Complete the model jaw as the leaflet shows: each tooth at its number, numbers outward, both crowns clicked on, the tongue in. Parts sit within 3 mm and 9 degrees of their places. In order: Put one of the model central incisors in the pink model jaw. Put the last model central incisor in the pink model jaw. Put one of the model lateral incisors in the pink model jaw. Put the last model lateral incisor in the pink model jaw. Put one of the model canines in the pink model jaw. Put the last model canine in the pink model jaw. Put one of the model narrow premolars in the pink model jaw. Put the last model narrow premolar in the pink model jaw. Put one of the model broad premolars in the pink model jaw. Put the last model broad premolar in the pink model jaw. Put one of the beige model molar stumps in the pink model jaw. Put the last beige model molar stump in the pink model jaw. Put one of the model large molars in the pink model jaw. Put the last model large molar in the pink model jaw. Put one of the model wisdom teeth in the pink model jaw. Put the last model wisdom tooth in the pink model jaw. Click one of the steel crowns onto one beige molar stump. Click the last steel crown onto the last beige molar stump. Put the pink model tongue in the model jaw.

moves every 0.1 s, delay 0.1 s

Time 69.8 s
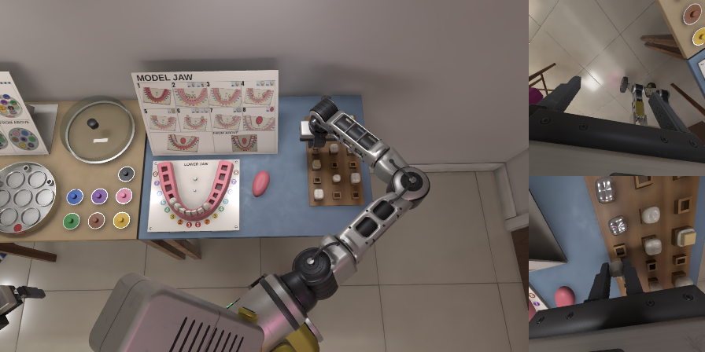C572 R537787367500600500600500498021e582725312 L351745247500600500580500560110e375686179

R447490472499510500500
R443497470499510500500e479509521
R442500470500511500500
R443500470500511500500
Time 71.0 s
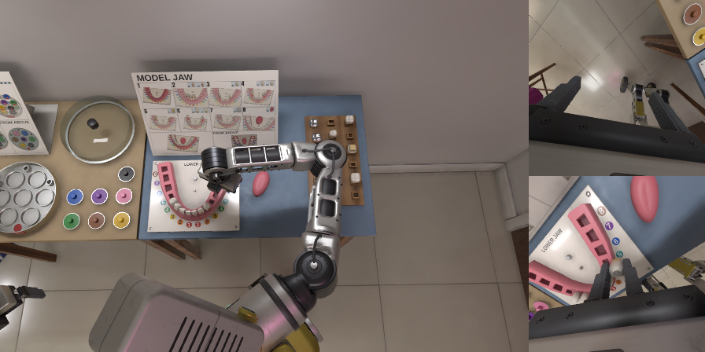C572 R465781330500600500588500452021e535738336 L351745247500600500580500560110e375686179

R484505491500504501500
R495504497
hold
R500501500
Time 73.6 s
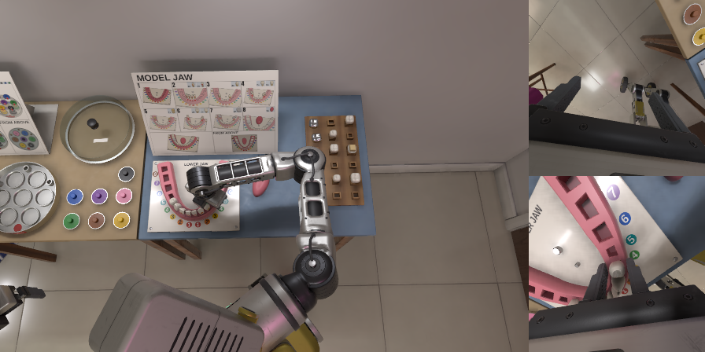C572 R456797325500600500585500447029e527746335 L351745247500600500580500560110e375686179

R500497500
R500491500
R502483500
R506477501500499500500
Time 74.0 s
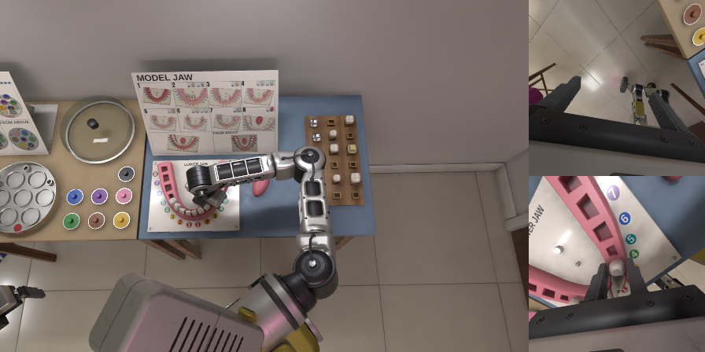C572 R456796325500600500585500447029e527745335 L351745247500600500580500560110e375686179

R515478503500497500510
R531487506500495500500
R546496508499493500500
R555499510499491500500
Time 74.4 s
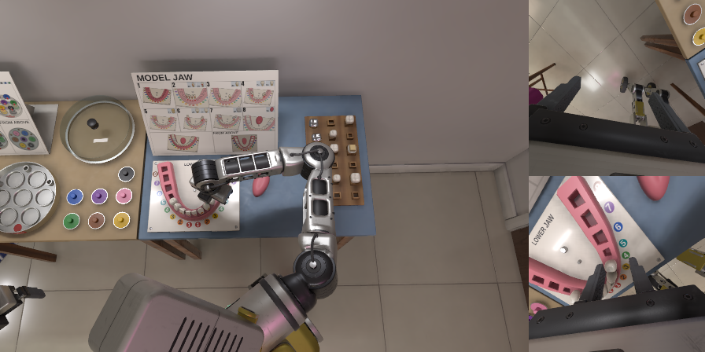C572 R463787327500600501587501450039e534741335 L351745247500600500580500560110e375686179

R560500511500490499500
R561500511500490499500
R561500511500490499500
R560500512500490500500
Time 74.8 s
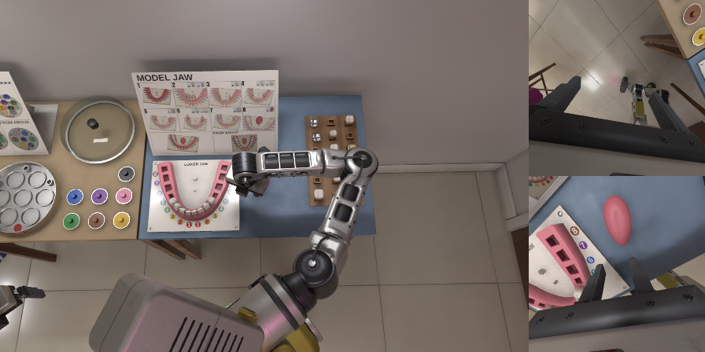C572 R489787331500600500593500464039e561736328 L351745247500600500580500560110e375686179

R560500511500490500500
R561500511500491499500
R561500511500491499500
R561500512500490500500
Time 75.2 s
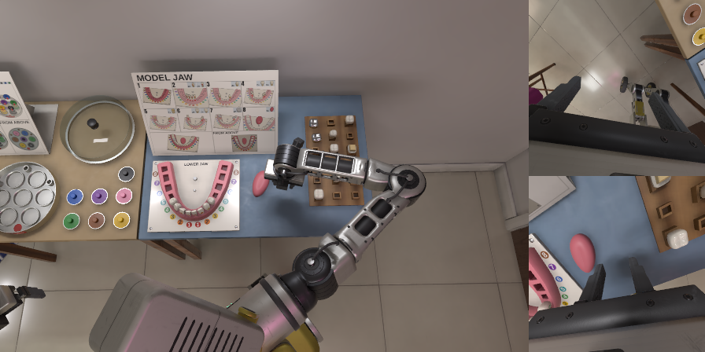C572 R515787336500600500597500478039e583724311 L351745247500600500580500560110e375686179

R561501512499490500500e523478459
R560502511499490499500e517484464
R554505510500491499500
R542511507500493499500
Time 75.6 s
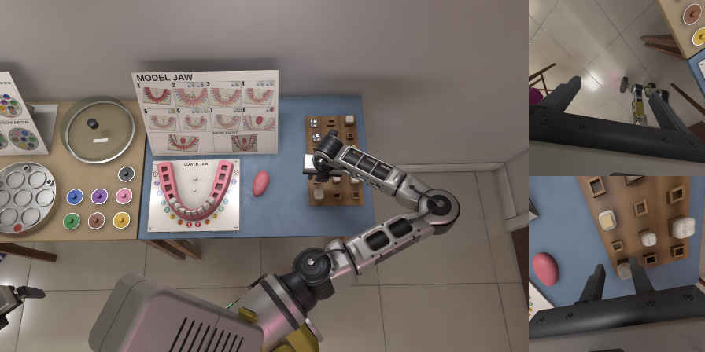C572 R542788341500600500600500492039e593714293 L351745247500600500580500560110e375685179

R527514505500495500500
R513512503
R504508501
R500504500
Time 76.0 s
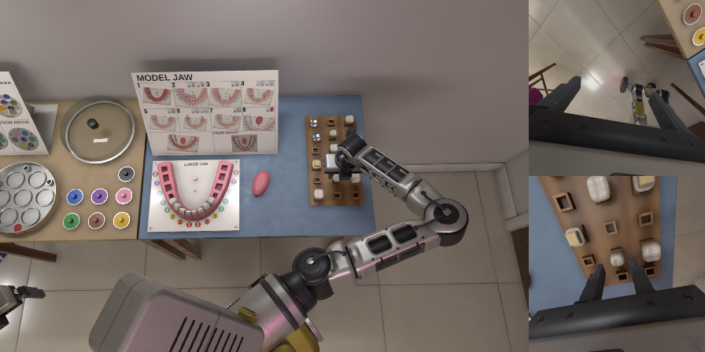C572 R555793343499600500600501500039e595712288 L351745247500600500580500560110e375685179

hold
hold
R499507500
R499514500
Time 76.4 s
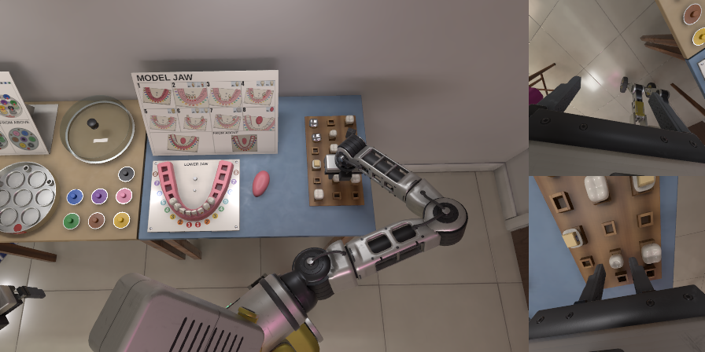C572 R555794343500600500600500500039e595712289 L351745247500600500580500560110e375685179

R500515500
R501512500
R500507500
hold
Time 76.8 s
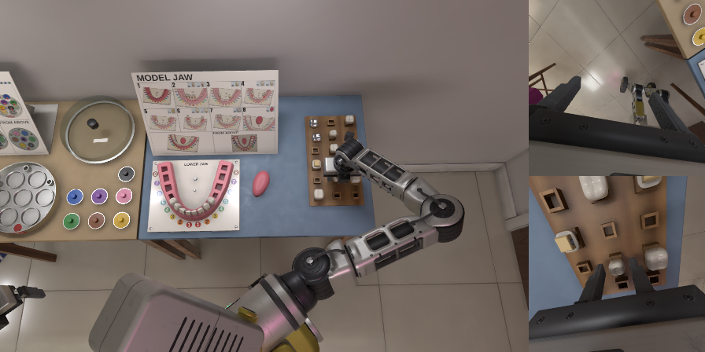C572 R555799343500600500600500500039e594713291 L351745247500600500580500560110e375685179

hold
R500500500500500500461
hold
hold
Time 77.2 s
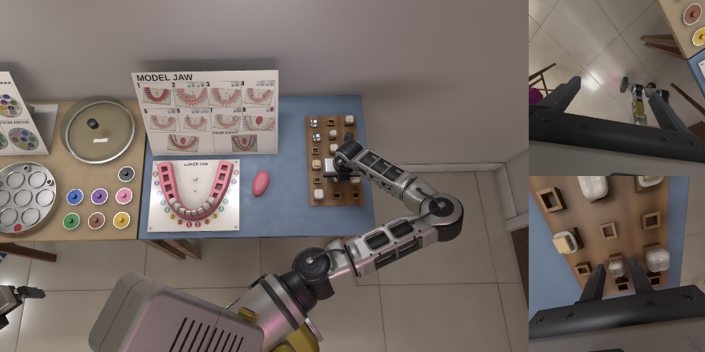C572 R555800343500600500600500500024e594713291 L351745247500600500580500560110e375685179

hold
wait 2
R500492500
R499482500
R494469499500503500500
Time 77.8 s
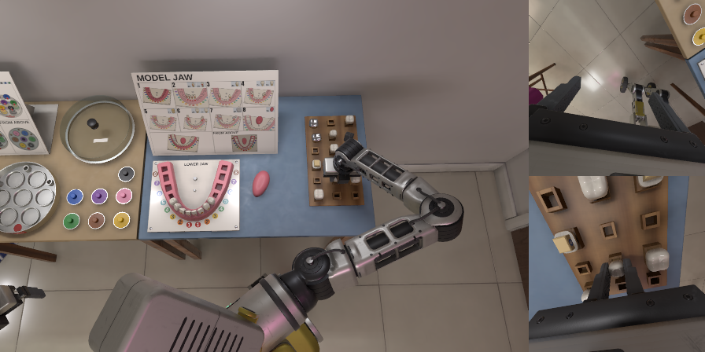C572 R555799343500600500600500500022e594712291 L351745247500600500580500560110e375685179

R485460498500509500500e502500494
R469465496500519500500e499506505
R453477495500528500500e493513522
R443489495499533500500
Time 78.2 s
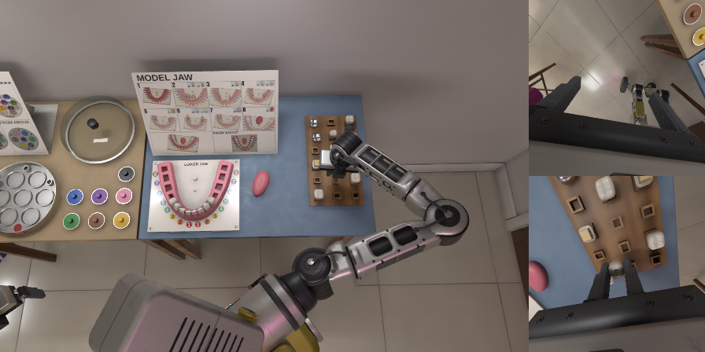C572 R548784342500600500599500485022e595712289 L351745247500600500580500560110e375686179

R439497495500536500500
R437501493500537500500
R437500493500538501500
R437500493500538501500
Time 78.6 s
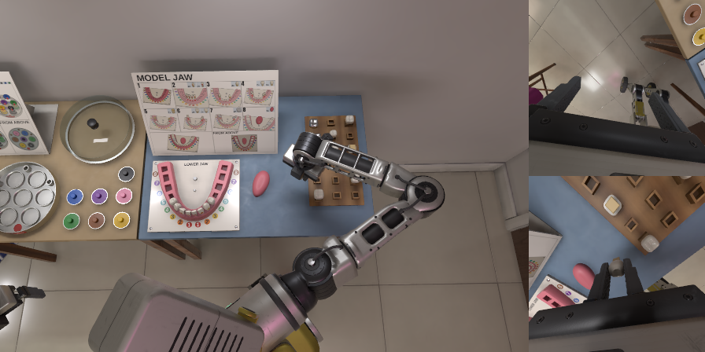C572 R522781340501600500578500437022e586721307 L351745247500600500580500560110e375685179

R438500494500538500500
R438500494500538500500
R437500494501538500500
R437500493501538500500
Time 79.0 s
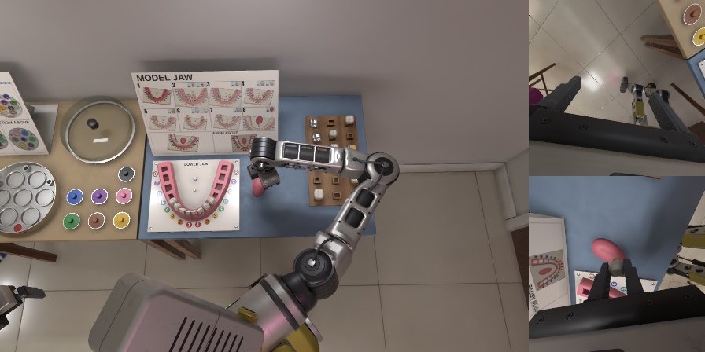C572 R494781337501600499531499405022e565734326 L351745247500600500580500560110e375685179

R437500493500538501500
R437500493500537501500
R438500493501537501500e437505508
R438500493501538500500e439495504
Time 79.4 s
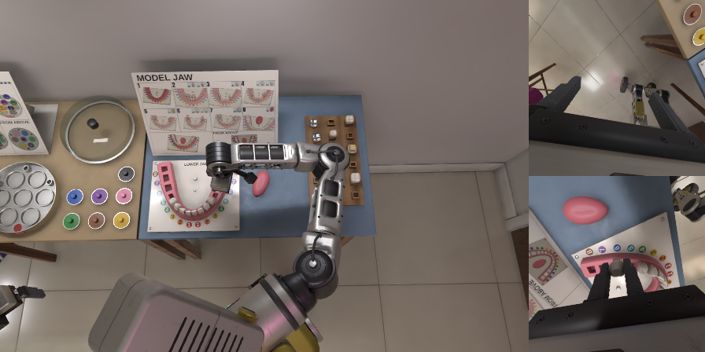C572 R467781334500600499475500403022e537741335 L351745247500600500580500560110e375685179

R438500494500538501500e440491499
R438500494500537501500
R441502494501535501500
R452504495501528501500
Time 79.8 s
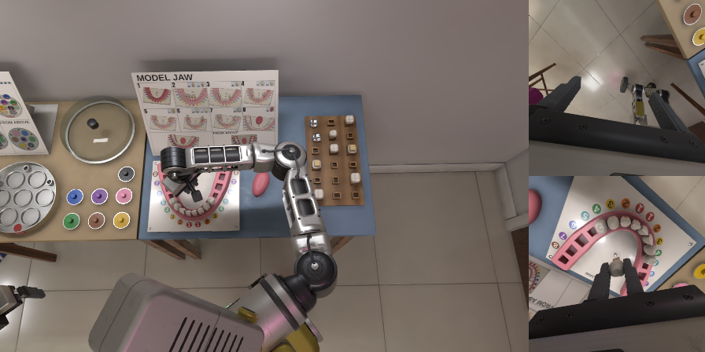C572 R439781332501600499427500432022e510739335 L351745247500600500580500560110e375685179

R467505497500520501500
R483505499500511501500
R494505501500504501500
hold
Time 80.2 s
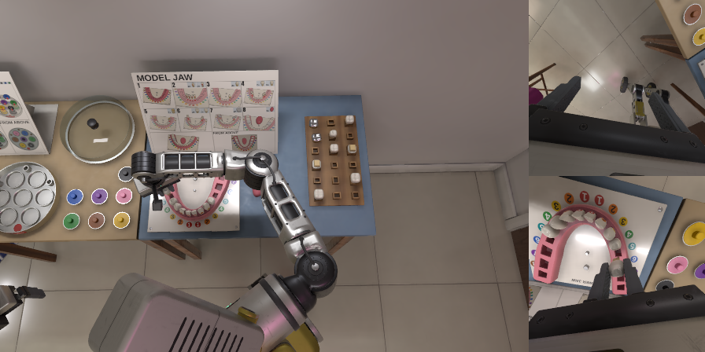C572 R424783330500600500409500458022e495739330 L351745247500600500580500560110e375685179

hold
hold
hold
R500508500
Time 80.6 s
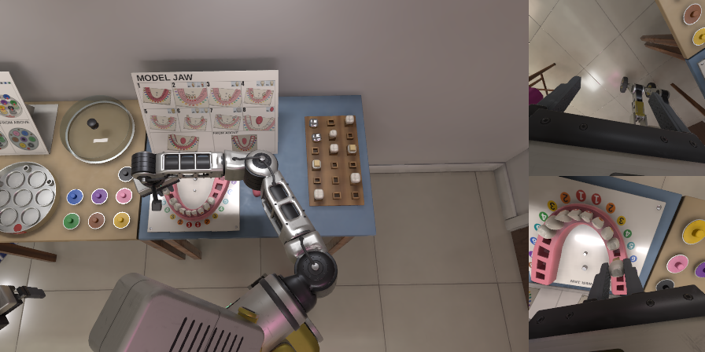C572 R423784330500600500409500459022e495739330 L351745247500600500580500560110e375685179

R500516500
R500519500
R500518500
R500517500
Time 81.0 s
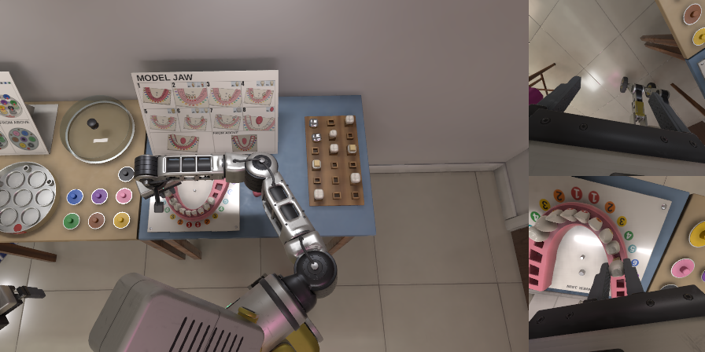C572 R423790330500600500409500459022e495741329 L351745247500600500580500560110e375686179

R500515500
R500513500
R500511500
hold
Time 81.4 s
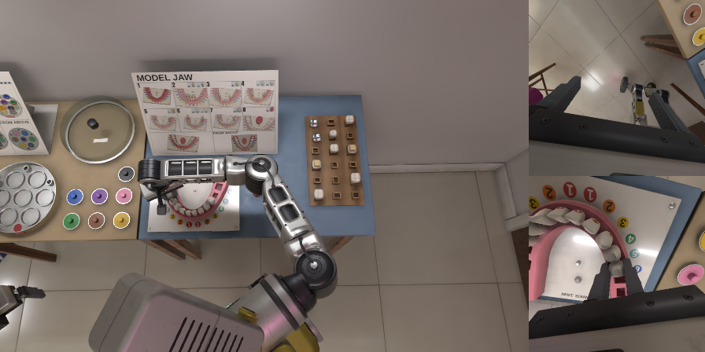C572 R423797330500600500409500459022e496745329 L351745247500600500580500560110e375686179

R500502500
hold
hold
R500500500
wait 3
R500500500500500500510
R500500500500500500508
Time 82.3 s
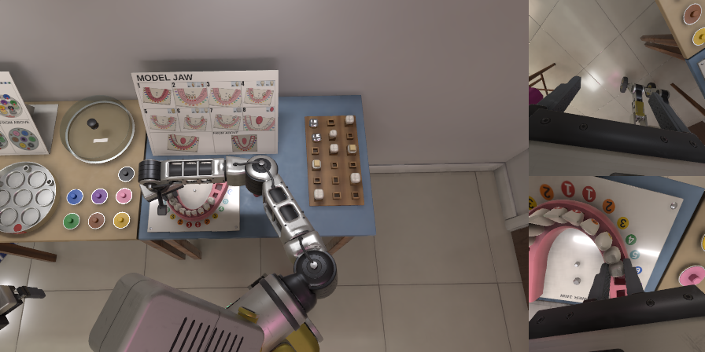C572 R423797330500600500409500459022e496745328 L351745247500600500580500560110e375686179

hold
hold
R500497500
R500489500
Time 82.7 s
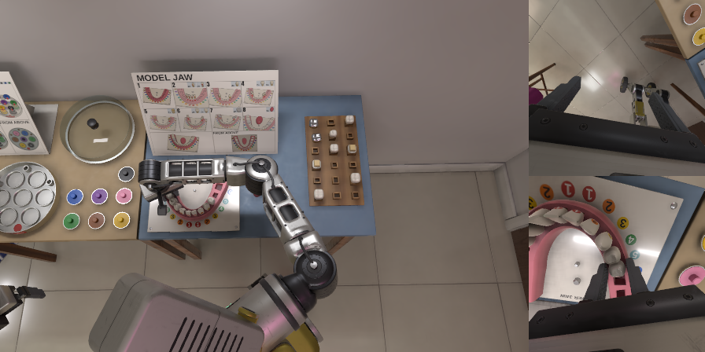C572 R423797330500600500409500459030e496745328 L351745247500600500580500560110e375685179

R502481501500501500500
R508476503
R519479507500502500509
R535488515500503500500
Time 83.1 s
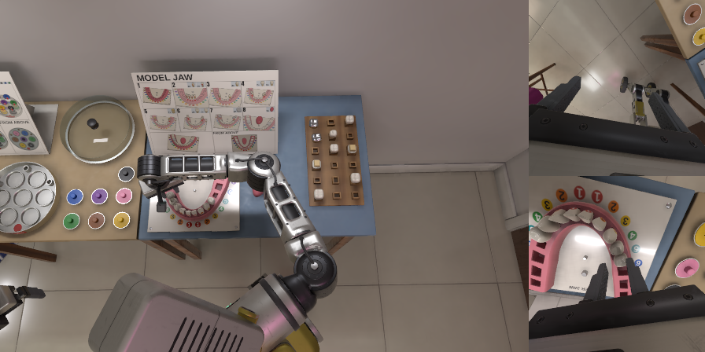C572 R426789331500600500408500460033e497742330 L351745247500600500580500560110e375685179

R550497521500504500500
R558500523500505500500
R561500524500506499500
R562501524499506499500
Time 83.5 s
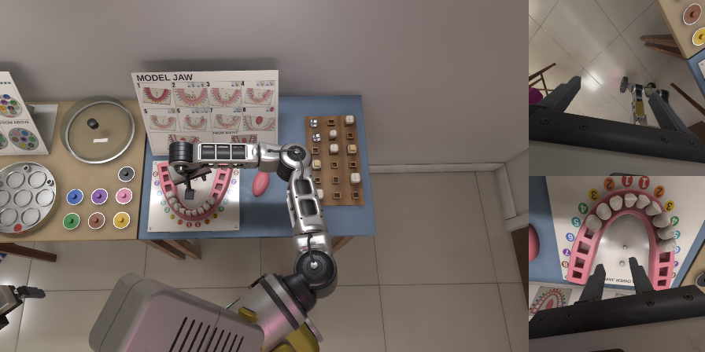C572 R448787340499600501406500467039e517741335 L351745247500600500580500560110e375686179

R562501525499506500500
R562500525500506500500
R561500524500505499500
R561500524500505499500
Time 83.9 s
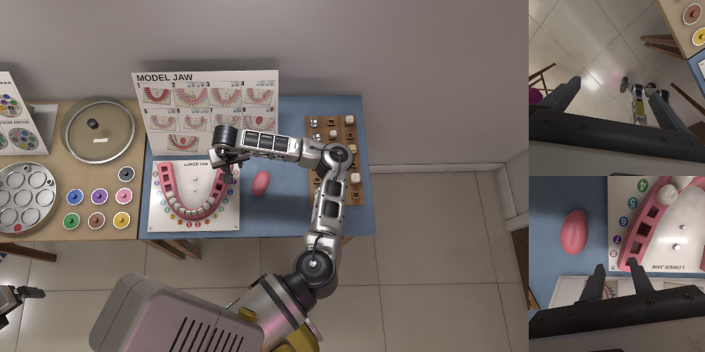C572 R476787351499600500403500475039e543740334 L351745247500600500580500560110e375686179

R561500525500506500500
R562500525500506500500
R562500524499505499500
R561500525500506499500
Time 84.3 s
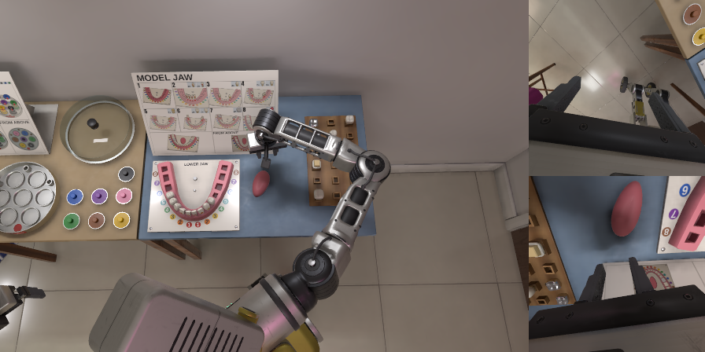C572 R503787361500600500401500484039e564735326 L351745247500600500580500560110e375686179

R561500525500506500500
R562500525500506500500
R562500525500506500500
R561501524500505500500
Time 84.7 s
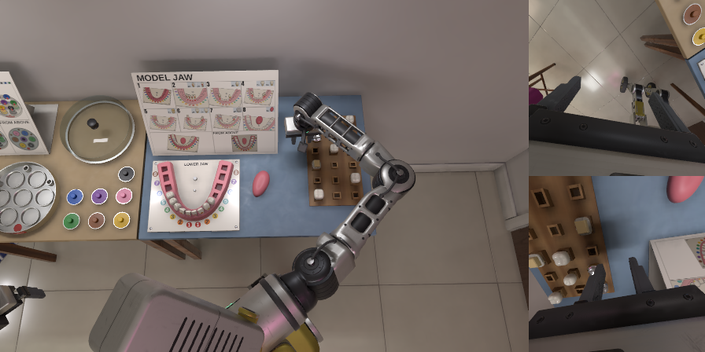C572 R531787372500600500400500493039e576729318 L351745247500600500580500560110e375686179

R556504523501505499500
R545510518501504499500
R531515512500503499500
R515513506
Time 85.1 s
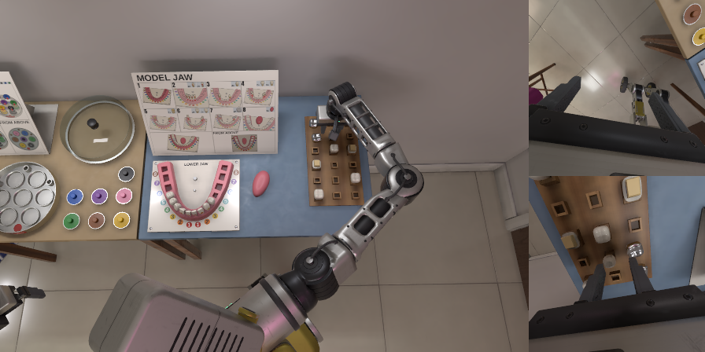C572 R553790381500600500400500499039e580727314 L351745247500600500580500560110e375686179

R504509502
R500504500
hold
hold
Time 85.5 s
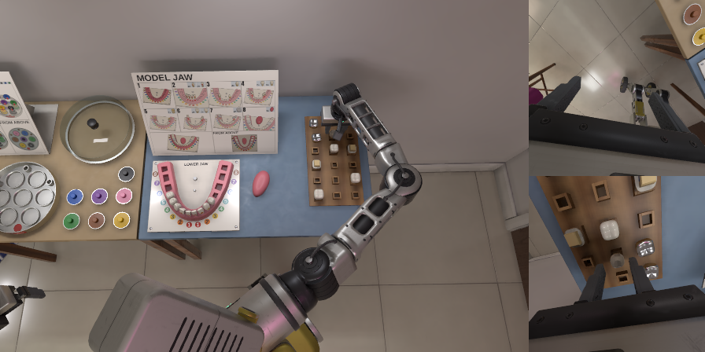C572 R555793382500600500400500500039e579728315 L351745247500600500580500560110e375686179

R499508500
R499515500
R500516500
R500512500
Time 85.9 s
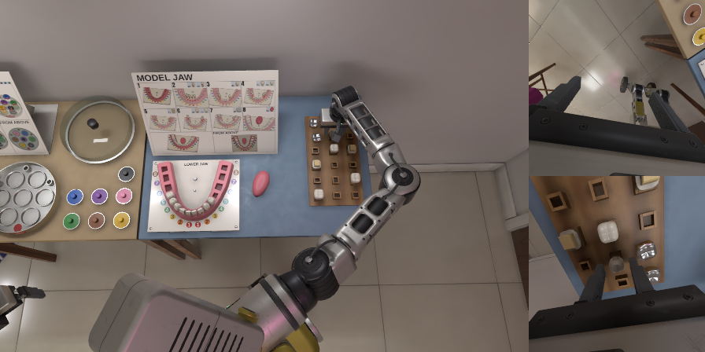C572 R555798382500600500400500500039e579728315 L351745247500600500580500560110e375685179

R500507500
hold
hold
R500500500500500500461
hold
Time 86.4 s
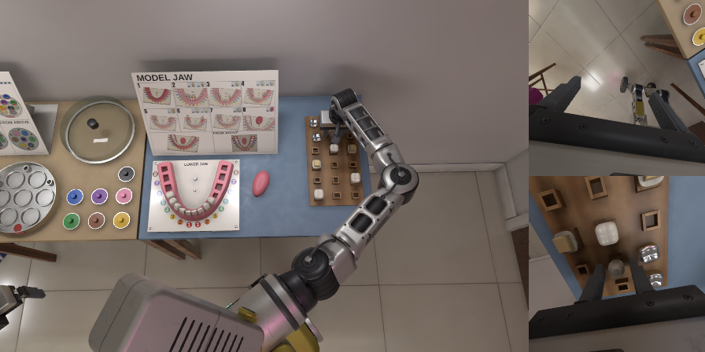C572 R555800382500600500400500500039e579729316 L351745247500600500580500560110e375685179

hold
hold
hold
hold
R500491500
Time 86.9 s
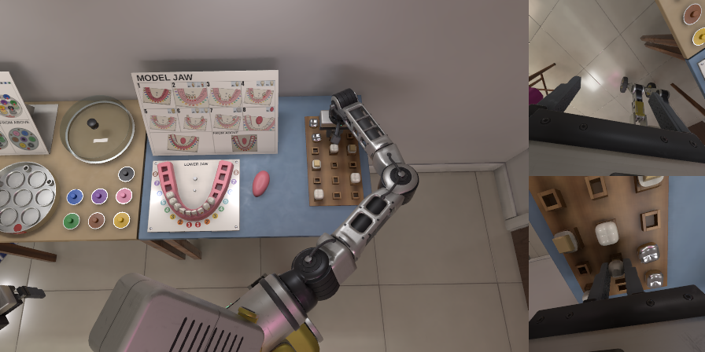C572 R555800382500600500400500500022e579729316 L351745247500600500580500560110e375685179

R499481499
R494467497500501501500
R485459492500502501500
R470465483500504500500
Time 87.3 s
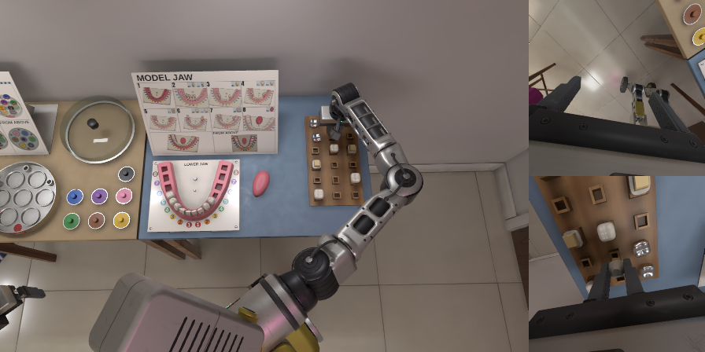C572 R553790381500600500400500501022e580727314 L351745247500600500580500560110e375685179

R456478476500505499500
R447490472499506500500
R443498470499507501500
R443501469499507500500
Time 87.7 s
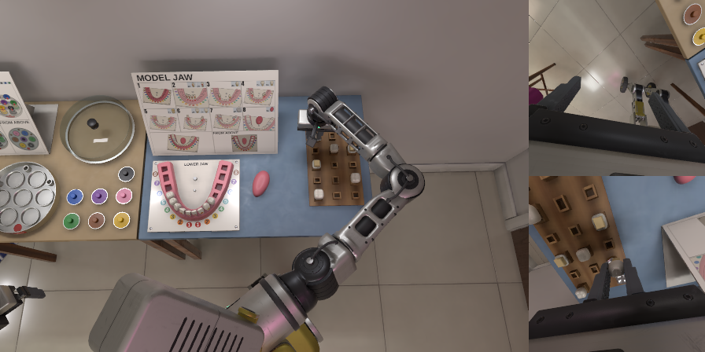C572 R533781370500600500400500509022e580726314 L351745247500600500580500560110e375685179

R443501469500507500500e482508517
R443500469500508501500e478508518
R442500469499508501500e473512520
R443500469499507500500e466514522
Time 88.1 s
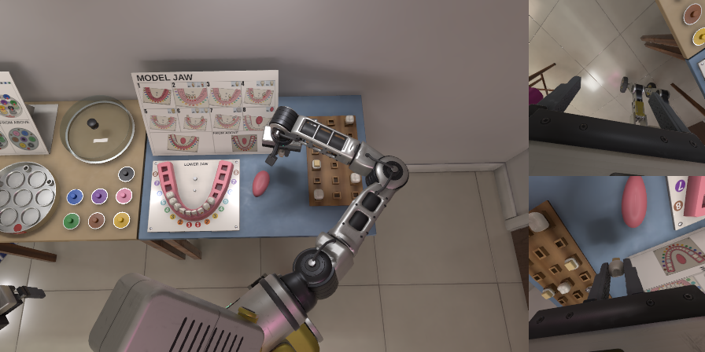C572 R508781357500600500402500520022e573730321 L351745247500600500580500560110e375686179

R443500470500507500500e461513522
R443500469500507500500
R443500469500507500500
R444501470500508501500
